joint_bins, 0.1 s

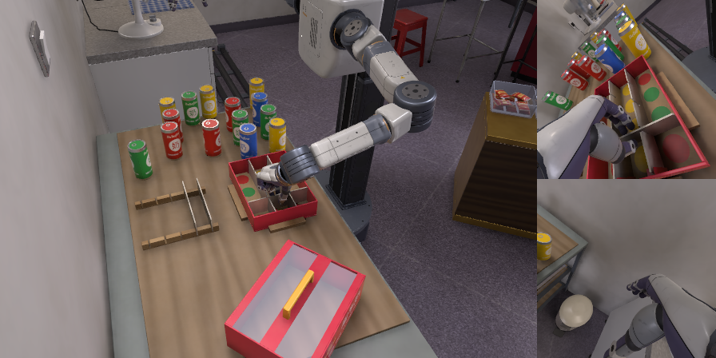R joints 109 69 -77 120 -97 90 -130, 480 -288 1133, 0 0 -100, 100 0 0, 96, tips 15 -12 123, 21 106 124, 4 106 125, -13 107 122, -28 104 102. L joints 49 84 -59 80 127 -79 -94, 436 498 875, 3 -3 -100, -15 99 -3, 14, tips 15 -32 125, 23 -61 126, 6 -61 126, -10 -40 64, -22 -39 58. Torso joints 648. Camera 736 1254 1649, -26 -71 -66, -94 34 0

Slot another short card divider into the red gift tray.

128 128 128 128 128 128 128 255 128 128 128 128 128 128 128 128 128 128 128 128 128 128 128 129 129 129 129 128 128 130 37 128 128 128 128 128 128 128 128 128 128 128 128 129 128 129 128
